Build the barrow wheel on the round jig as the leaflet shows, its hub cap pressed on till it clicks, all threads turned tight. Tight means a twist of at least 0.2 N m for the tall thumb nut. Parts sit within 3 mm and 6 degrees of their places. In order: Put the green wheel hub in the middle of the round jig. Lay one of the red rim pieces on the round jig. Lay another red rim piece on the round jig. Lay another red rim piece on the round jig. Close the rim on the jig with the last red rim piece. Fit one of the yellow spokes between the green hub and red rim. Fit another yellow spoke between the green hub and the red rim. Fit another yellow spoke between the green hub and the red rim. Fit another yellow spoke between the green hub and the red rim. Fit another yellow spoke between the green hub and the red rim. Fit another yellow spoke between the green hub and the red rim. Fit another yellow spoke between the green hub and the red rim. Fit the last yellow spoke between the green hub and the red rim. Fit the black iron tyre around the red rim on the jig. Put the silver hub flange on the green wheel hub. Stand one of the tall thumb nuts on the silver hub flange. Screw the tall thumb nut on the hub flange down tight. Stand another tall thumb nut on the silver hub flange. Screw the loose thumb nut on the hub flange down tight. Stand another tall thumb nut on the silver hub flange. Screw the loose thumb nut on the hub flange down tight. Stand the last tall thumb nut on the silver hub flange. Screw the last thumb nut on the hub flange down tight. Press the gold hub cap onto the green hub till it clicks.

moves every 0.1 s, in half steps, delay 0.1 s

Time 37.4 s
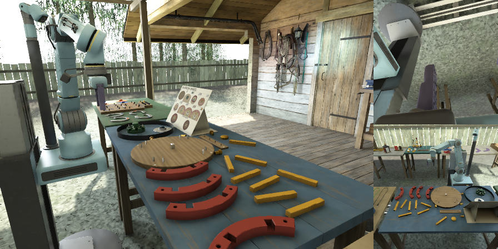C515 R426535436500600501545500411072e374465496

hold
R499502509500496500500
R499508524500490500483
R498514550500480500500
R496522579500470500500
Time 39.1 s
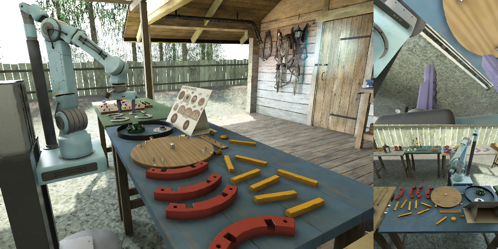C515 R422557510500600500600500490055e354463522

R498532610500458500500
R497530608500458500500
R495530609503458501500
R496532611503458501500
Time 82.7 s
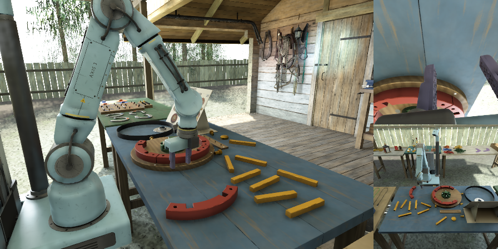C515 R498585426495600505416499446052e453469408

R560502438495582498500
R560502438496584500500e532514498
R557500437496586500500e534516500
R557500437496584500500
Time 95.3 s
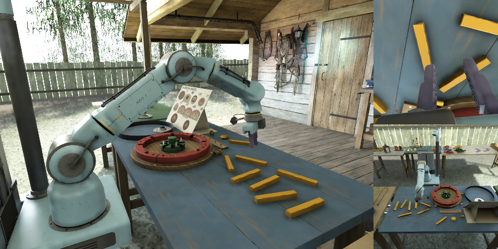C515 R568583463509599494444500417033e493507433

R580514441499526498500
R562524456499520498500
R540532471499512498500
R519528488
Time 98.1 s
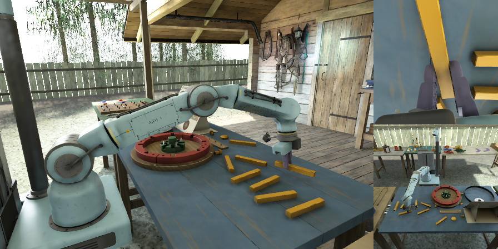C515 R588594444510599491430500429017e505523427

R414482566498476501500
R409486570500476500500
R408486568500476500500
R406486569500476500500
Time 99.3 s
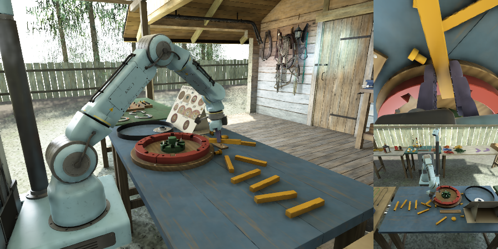C515 R528584489513599497479499402017e470490442

R411486569500476500500
R409488570500476500500
R417494562500478500500e469494520
R425502555500480500500e476500520
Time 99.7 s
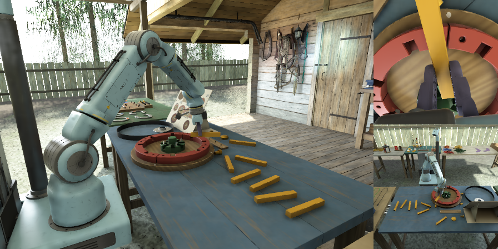C515 R508582504514599499497500400017e461487447

R450520537500486500500
R470538522501492502500
R491540510
R497530503500500500500
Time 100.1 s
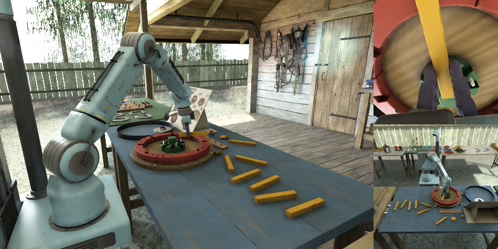C515 R498587511513599500506500400017e460490452

R499514498
hold
hold
hold
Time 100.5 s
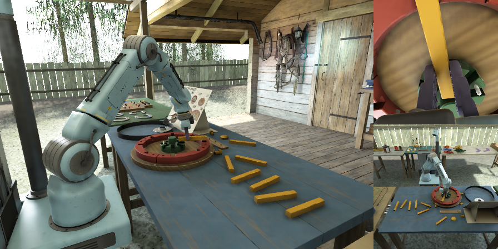C515 R498590511513599500506500400017e460491452

hold
R500502500
R498506501
R497510499500498500500
R499510498
R499510498
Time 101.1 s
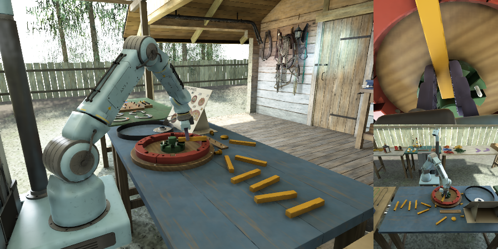C515 R497591511513599501507500400017e461491453

R500510500
R500510500
R500510500
R500512500
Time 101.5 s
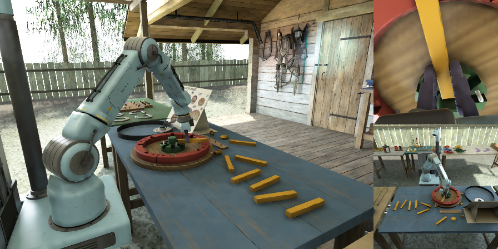C515 R497594510513599501507500400017e461492454

R500510500
R500510500
R500510500
R500510500
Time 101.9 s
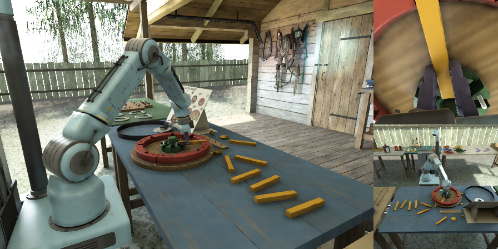C515 R497596510513599501507500400017e461493454

R500508500
R500506500
hold
hold
R500500500
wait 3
R500500500500500500510
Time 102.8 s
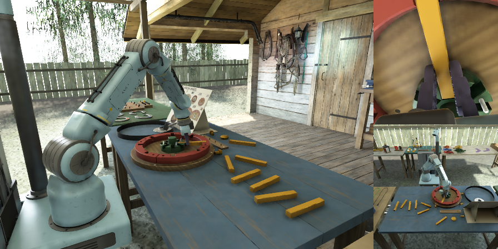C515 R497597510513599501507500400017e462493455

hold
hold
hold
R501496502
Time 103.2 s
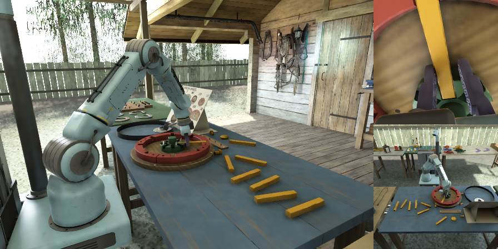C515 R497597510514599501507500400027e461493455

R500484504
R503466503
R513446495501506502500
R535440484501512502506
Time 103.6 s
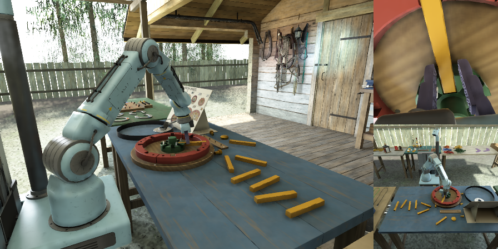C515 R498591511513599500506500400027e461491452

R564460471500522504500
R588484462500532506500
R600502455500536506500
R608506452500538506500
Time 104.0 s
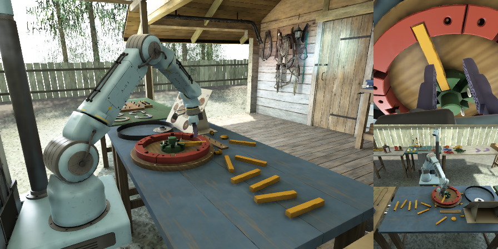C515 R513584504510600499487500401033e468493448

R606506452503536507500
R606506452503538507500
R606506452503538507500
R603510456502536506500
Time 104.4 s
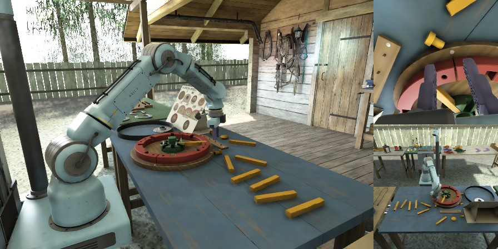C515 R534585495504600498462500407033e478499446

R590516461503532503500
R568520469503524503500
R540520482503514501500
R517516493500506500500
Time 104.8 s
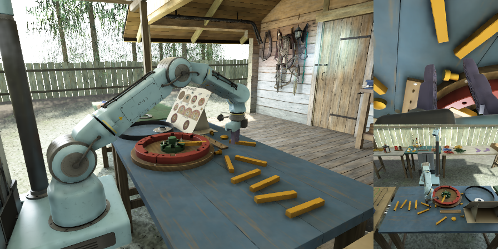C515 R555589486499600500440499420033e491512443

R502508499
hold
hold
hold
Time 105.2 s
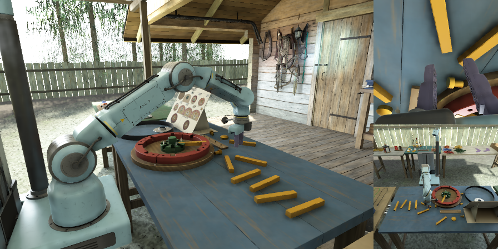C515 R556591486499600499439499421033e491513443

R507510495
R513520489
R522534479502500499500
R528542474
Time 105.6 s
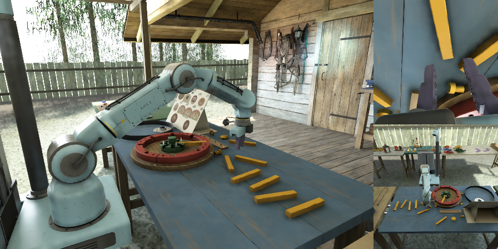C515 R558594484500600499439499421033e493514443

R523544476
R511544485
R502532493
R499524496
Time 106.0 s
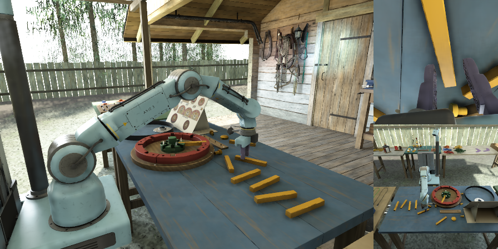C515 R561604480500600500439500421033e497520441

R499512498
hold
hold
R500500500501500502467
hold
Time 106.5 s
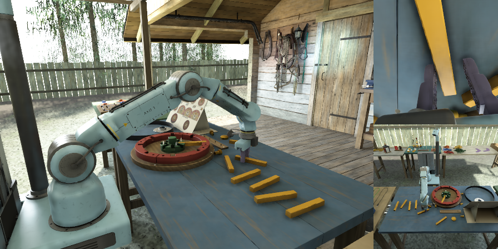C515 R561605479500600500439500421033e498521441

R500500500500500500500
hold
hold
hold
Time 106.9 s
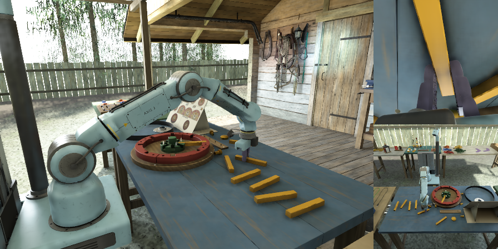C515 R561605479499600500439500421017e498521441

R500498500
R500486500
R498468501
R493442503e487468490
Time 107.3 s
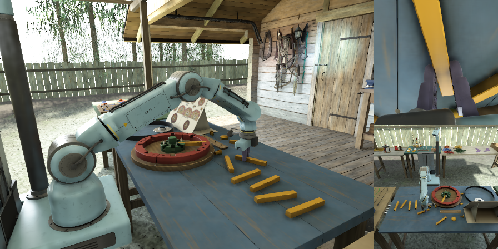C515 R561603479499600500439500421017e497519441

R482426505
R459434510500502500500
R432454518
R411470524500502500500
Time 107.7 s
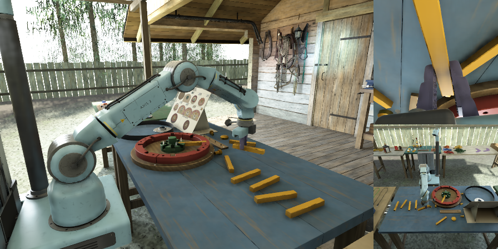C515 R557591481500600501439500421017e492510439

R401480526500504500500
R393484529
R396484530498502501500
R398484529498504501500
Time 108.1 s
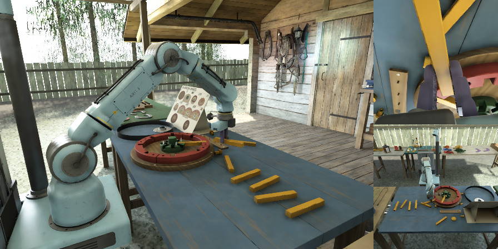C515 R532585487500600501437500422017e475493442

R393484529501504502500
R393484529
R399488528500502500500
R407496525
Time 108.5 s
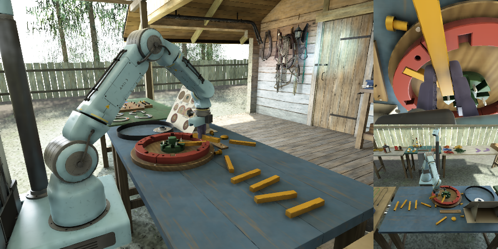C515 R509582493500600501435500424017e461485443

R423506522500502500500
R452526514
R477540507
R492536501
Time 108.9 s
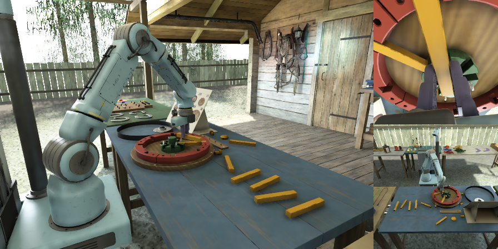C515 R495584497500600500434501425017e456483445

R498524501
R500512500
R502504499
hold
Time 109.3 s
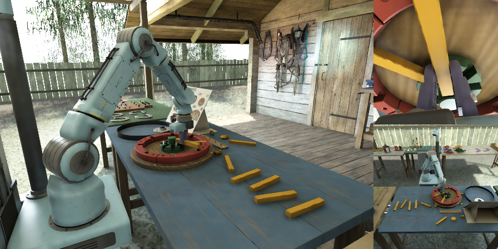C515 R494590497500600500434500425017e457485447

hold
hold
R500502500
R500506500499500503500
R500510500
